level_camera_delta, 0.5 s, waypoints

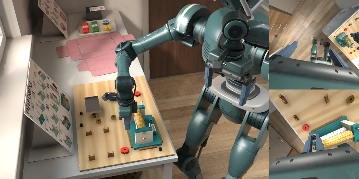R -68 942 1057, 1 100 -1, 6 1 100, 13. L 239 587 789, 0 100 0, -66 0 75, 110. Base. Camera 1065, -2 58 81, 100 4 0

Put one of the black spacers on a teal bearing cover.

R540475492501501499493 L500500500 B500500500
